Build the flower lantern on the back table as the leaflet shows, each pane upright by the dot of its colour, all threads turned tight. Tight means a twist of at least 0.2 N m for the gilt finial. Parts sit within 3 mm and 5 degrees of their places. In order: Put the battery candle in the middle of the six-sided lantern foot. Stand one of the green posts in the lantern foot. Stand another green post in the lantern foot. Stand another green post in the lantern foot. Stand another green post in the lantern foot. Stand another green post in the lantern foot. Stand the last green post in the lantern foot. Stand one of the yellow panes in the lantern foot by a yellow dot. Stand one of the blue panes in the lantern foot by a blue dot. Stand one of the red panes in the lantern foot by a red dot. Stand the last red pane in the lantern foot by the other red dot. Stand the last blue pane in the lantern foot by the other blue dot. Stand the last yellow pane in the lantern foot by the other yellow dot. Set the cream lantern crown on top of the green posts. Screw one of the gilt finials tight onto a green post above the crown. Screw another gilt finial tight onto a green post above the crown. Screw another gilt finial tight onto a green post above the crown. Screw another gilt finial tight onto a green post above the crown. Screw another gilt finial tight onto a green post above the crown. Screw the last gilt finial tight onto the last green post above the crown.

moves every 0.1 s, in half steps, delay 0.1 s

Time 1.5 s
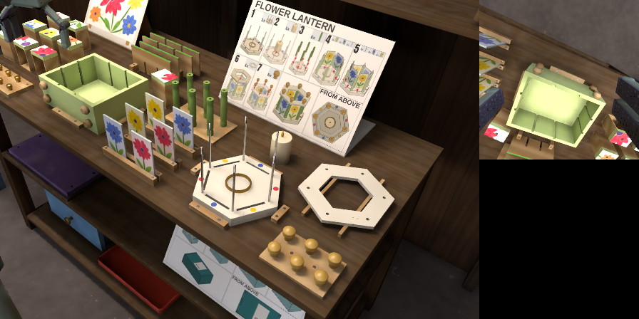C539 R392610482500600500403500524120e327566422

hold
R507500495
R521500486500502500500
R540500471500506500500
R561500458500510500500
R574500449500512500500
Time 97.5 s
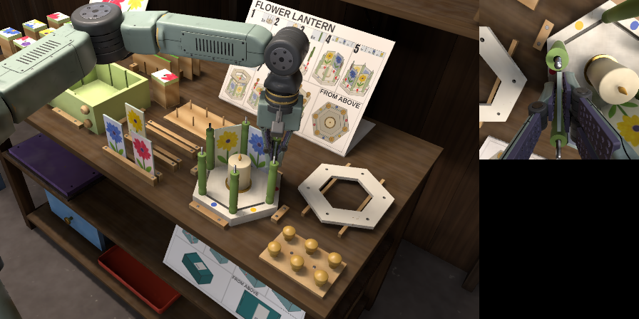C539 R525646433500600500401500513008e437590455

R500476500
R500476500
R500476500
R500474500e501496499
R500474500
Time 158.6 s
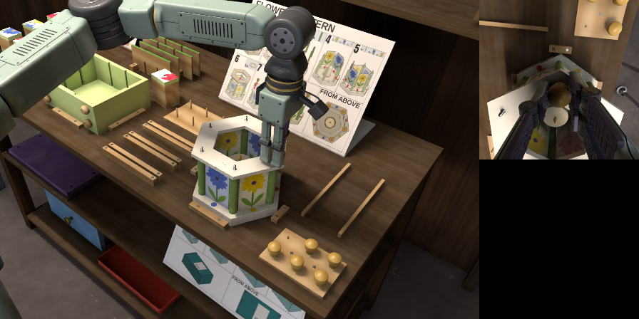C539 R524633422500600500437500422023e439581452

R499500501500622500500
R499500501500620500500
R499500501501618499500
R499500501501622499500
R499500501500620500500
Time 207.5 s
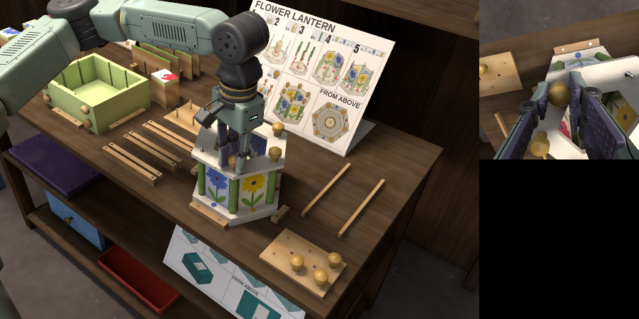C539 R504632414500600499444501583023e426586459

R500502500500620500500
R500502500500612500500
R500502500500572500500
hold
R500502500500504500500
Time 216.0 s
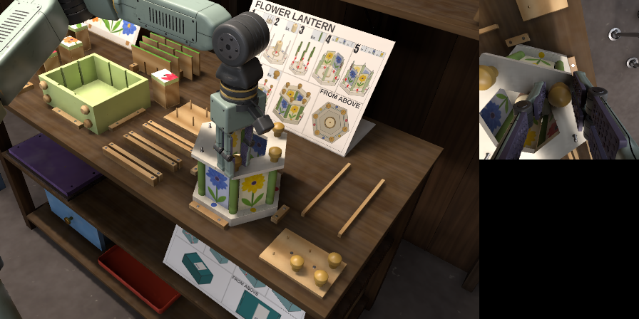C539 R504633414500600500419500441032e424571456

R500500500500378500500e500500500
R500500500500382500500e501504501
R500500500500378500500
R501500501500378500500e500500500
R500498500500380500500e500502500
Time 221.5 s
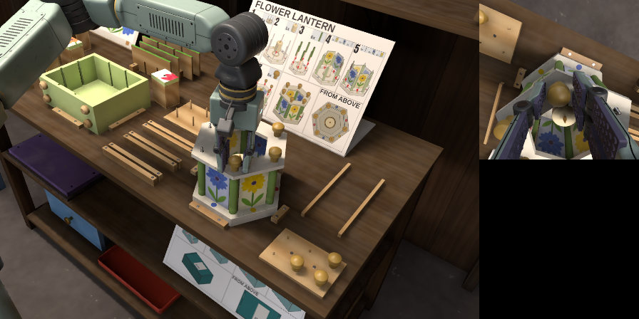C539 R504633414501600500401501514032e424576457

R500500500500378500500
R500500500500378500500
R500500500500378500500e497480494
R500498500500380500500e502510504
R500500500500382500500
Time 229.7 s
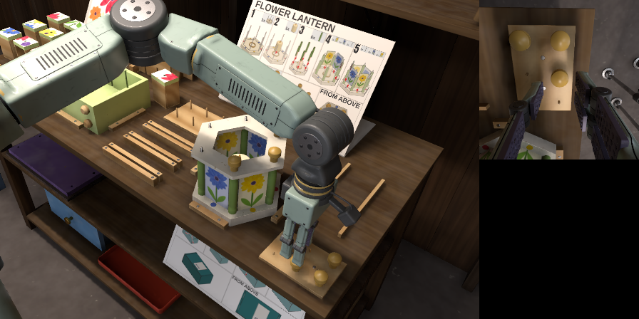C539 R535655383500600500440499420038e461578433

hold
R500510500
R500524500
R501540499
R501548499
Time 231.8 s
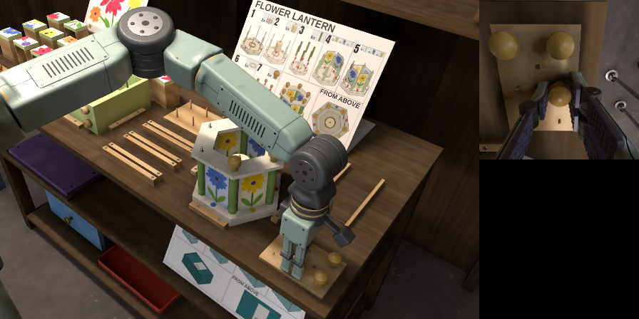C539 R535666382500600500439500421023e463584433

R500462500
R500436500500496500500
R500412500500490500500
R500388500500470500500
R500378500499450501500e487444491
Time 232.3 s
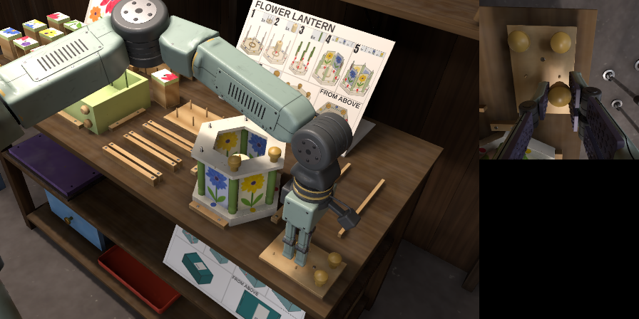C539 R535656382500600500441500419023e461577433

R500374503499434501500e488462495
R498380511500424500500e490476499
R487412537501416501500e477482514
R477442566500408503500e466494531
R472476580499408501500
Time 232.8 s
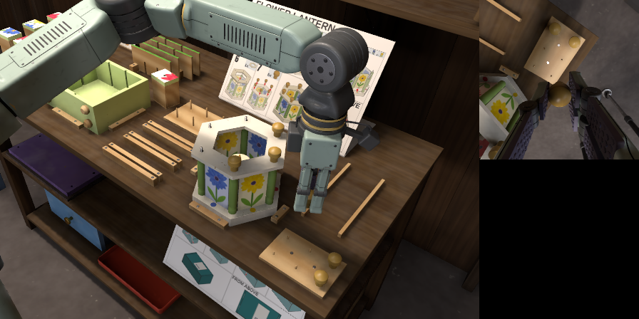C539 R534623386501600500500500400023e457567433

R471494585500408500500e449492540
R471500585501408501500e452506540
R472502583500406503500e455508537
R472502580499408501500e453496530
R474500579500408500500e452490526
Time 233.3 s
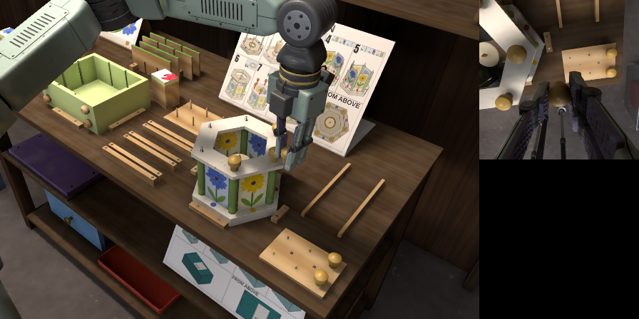C539 R526620408500600500576500435023e444567444

R472500580501408501500e459508527
R474500579501408501500e461508524
R471502582501406501500
R471500582500410500500
R470498586500408500500
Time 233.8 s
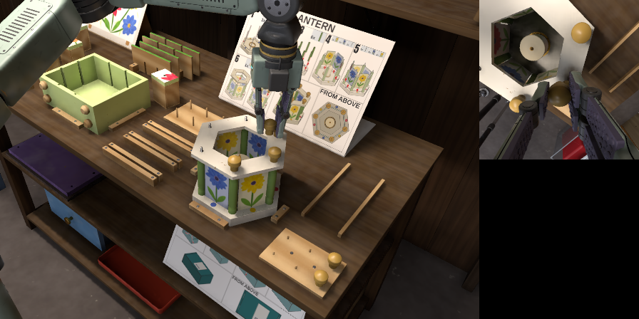C539 R519620429500600500599500515023e432567451

R470500589500408500500
R471500588500416500500
R474504579501428501500
R481512556501448501500
R490520532500466500500
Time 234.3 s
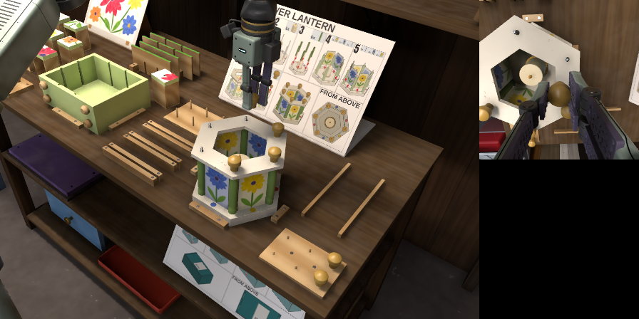C539 R511620452500600500559500580023e421563454

R495514512500484500500
R497504503
R500500500
hold
hold
hold
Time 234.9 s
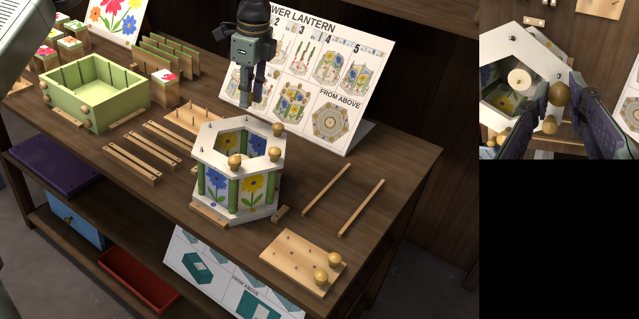C539 R509623456500600500546500589023e419564454

R499516499501500499500
R496532499
R496538502
R499534501
R500526500
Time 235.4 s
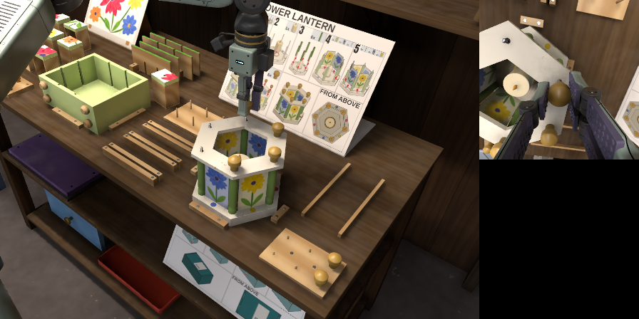C539 R509629456500600500546500589023e418566455

R500520500500508500500
R500510500500548500500
R500504500500592500500e499526510
R500502500500612500500
R500502500500618500500
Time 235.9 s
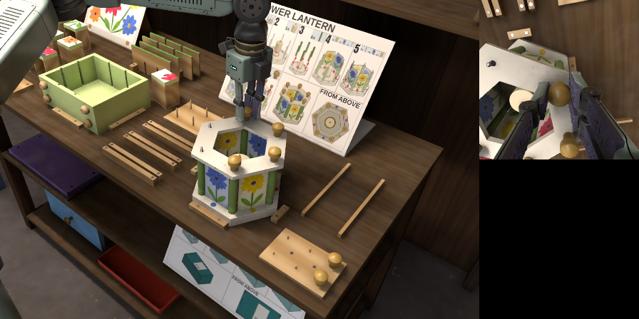C539 R509632456500600500581500559023e418570457

R500502500500616500500
R501502499500620500500
R501502499500620500500
R501502499500616500500
R501502499500616500500
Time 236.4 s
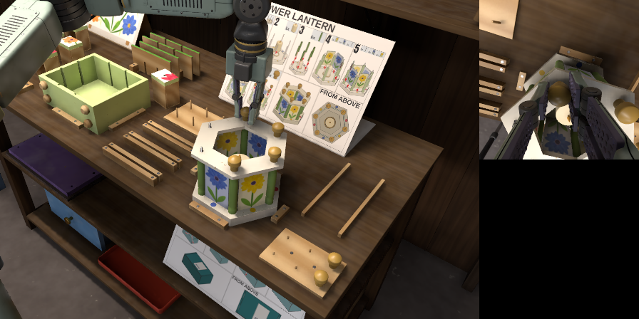C539 R509632456500600500590500457023e419576459

R501502499500620500500
R501502499500618500500
R501502499500620500500
R501502499500618500500
R501502499500618500500
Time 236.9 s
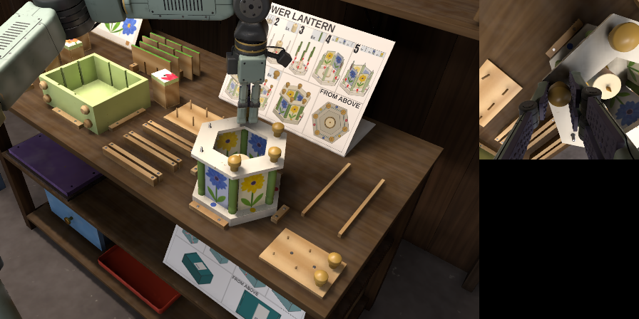C539 R509633456500600500504500400023e419580460

R501502499500620500500e506520503
R500502497500618500500
R500502497500620500500
R500502497500618500500
R500502497500616500500
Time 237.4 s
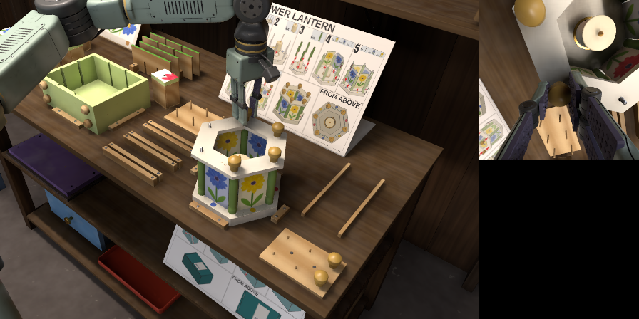C539 R509633456500600500413500451023e420585461

R500502497500620500500
R500502497500620500500
R499502499500620500500
R499502499500620500500
R499502499500618500500
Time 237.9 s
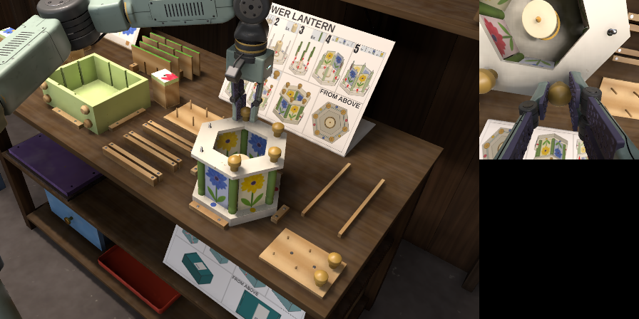C539 R509633456500600500416500555023e420587461

R499502499500618500500
R500502500500610500500
R500502500500572500500
R500502500500528500500
hold
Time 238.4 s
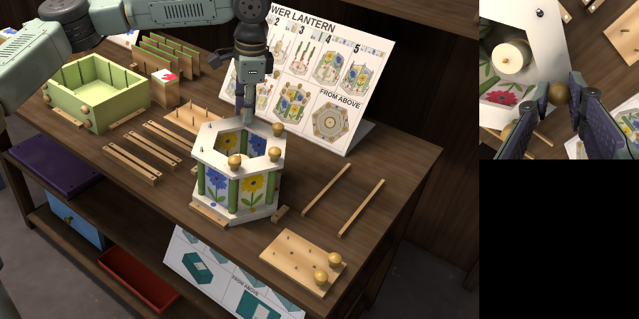C539 R509633456500600500487500599023e420589461

hold
R500502500500500500510
R500502500500500500509
hold
hold
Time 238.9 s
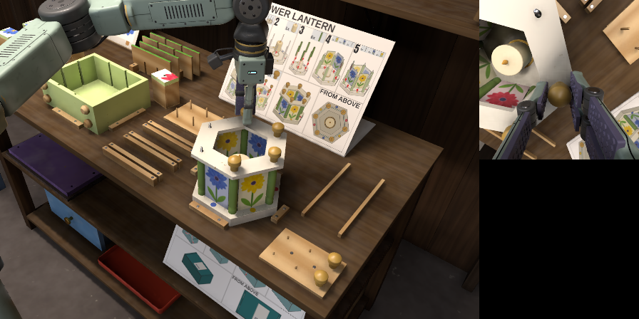C539 R509633456500600500488500599026e420589461

R500500500500490500500
R500500500500450500500e500502500
R500500500500406500500
R500500500500386500500
R500498500500382500500
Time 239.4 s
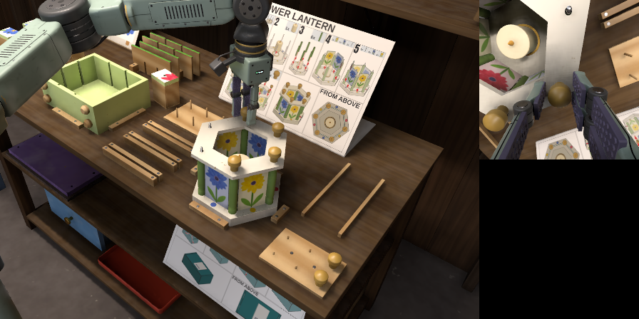C539 R509633456500600500444500583032e420589461

R500498500500380500500
R500500500500378500500e500496500
R500500500500378500500
R500500500500380500500
R500500500500382500500
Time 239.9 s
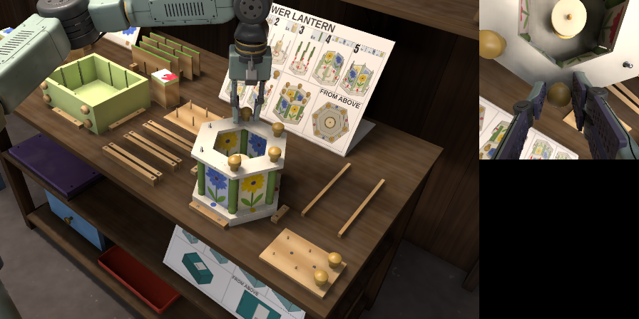C539 R509633456500600500400500497032e420586461

R500500500500378500500
R500500500500380500500
R501500501500378500500
R500500500500380500500
R500498500500380500500
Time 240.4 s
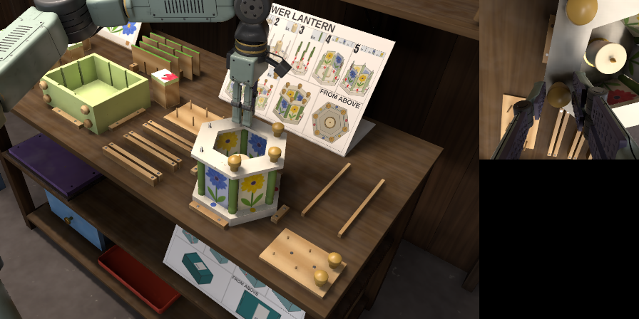C539 R509633456499600500468500405032e420583460

R500500500500380500500e496490499
R500500500500380500500
R500500500500378500500
R500498500500378500500
R500500500500380500500
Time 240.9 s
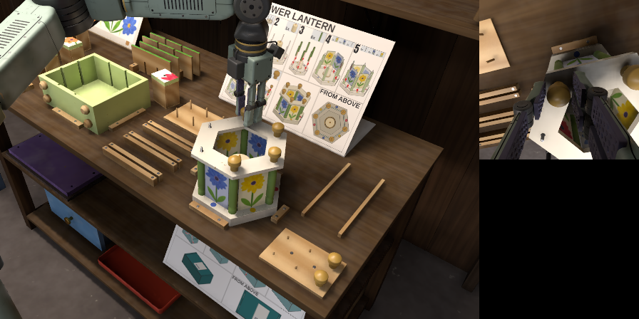C539 R509633456500600500562500422032e419579460

R500500500500380500500
R500500500500378500500
R499498501500388500468
R499500501500430500500e499494499
R500500500500474500500
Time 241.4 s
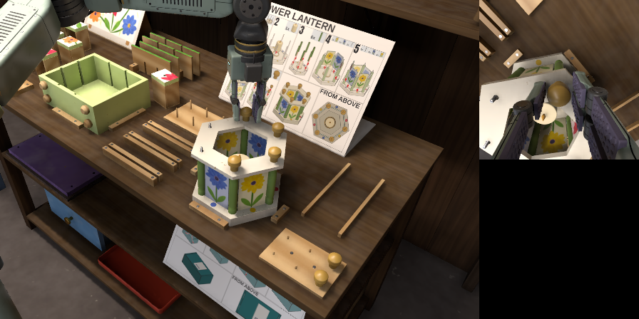C539 R509633456500600500596500527031e418573458

hold
hold
hold
R500500500500508500500
R500500500500550500500
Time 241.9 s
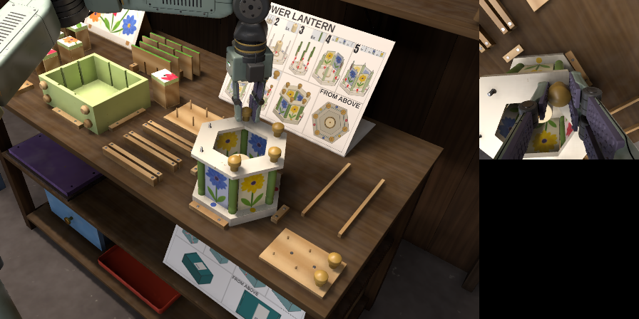C539 R509633456500600500595500530023e418574458

R500500500500594500500
R500500500500616500500
R501500499500622500500
R501500499500622500500
R501500499500622500500
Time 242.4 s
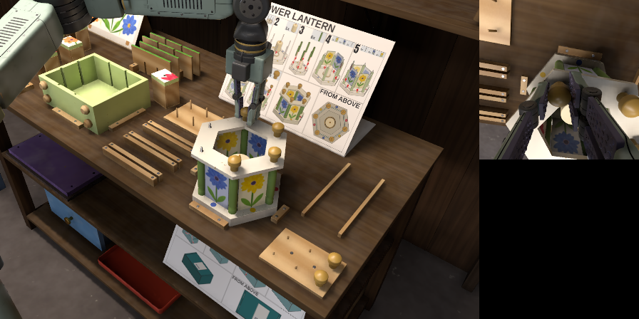C539 R509633456500600500589500455023e419577459

R501500499500622500500
R501500499500620500500
R501500499500622500500
R501500499500620500500
R500500497500622500500
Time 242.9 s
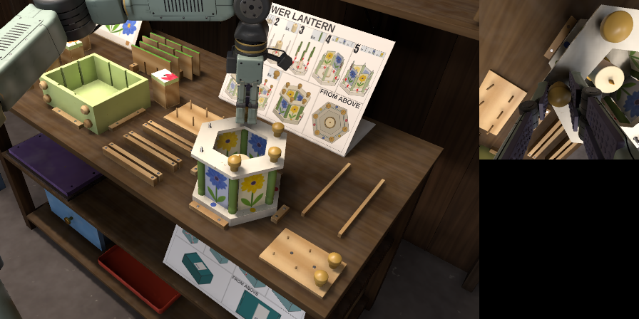C539 R509633456500600500487500401023e419582460

R500500497500624500500
R500500497500622500500
R500500497500622500500
R500500497500620500500
R500500497500620500500e500520503
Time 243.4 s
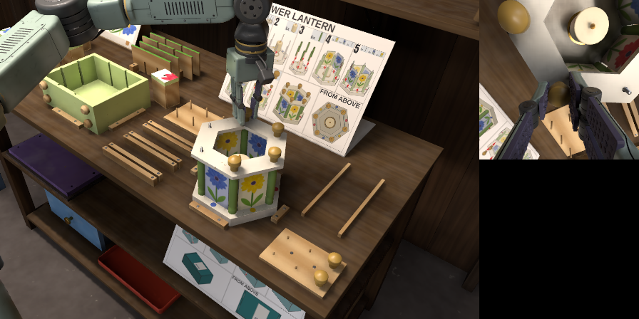C539 R509633456500600500409500458023e420585461

R500500497500622500500
R499500499500622500500
R499500499500620500500
R499500499500622500500
R499500499500620500500
